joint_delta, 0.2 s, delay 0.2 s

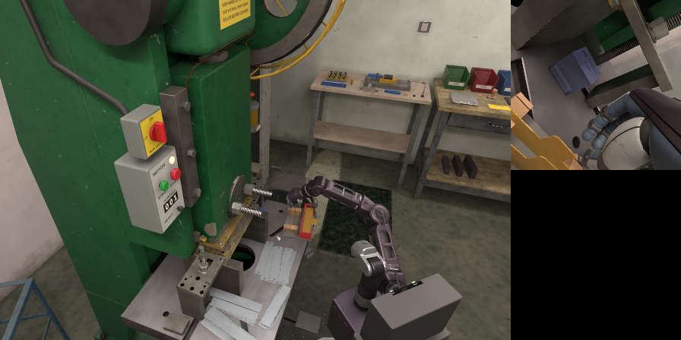R joints 120 22 -91 71 101 -68 -6, 588 -17 853, 26 -13 -96, 59 80 5, 8, tips 13 29 104, 20 50 106, 5 49 105, -8 34 56, -18 32 50. Torso joints 267. Base. Camera -434 581 1866, 76 -30 -57, -37 -93 0

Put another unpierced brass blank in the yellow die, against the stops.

R500485503481516472480499t500500500i500500500m500500500r500500499l500500500 B500500500
